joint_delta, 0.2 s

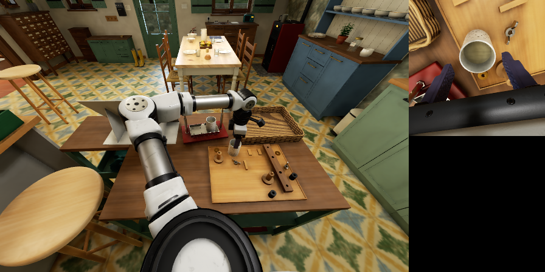R joints -33 102 94 108 80 83 24, 687 -175 109, 0 0 -100, -99 14 0, 74. Torso joints 617. Base. Camera 250 -3 608, 68 -3 -73, -4 -100 0

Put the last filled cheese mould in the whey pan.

R503491512502512491495500 B500500500
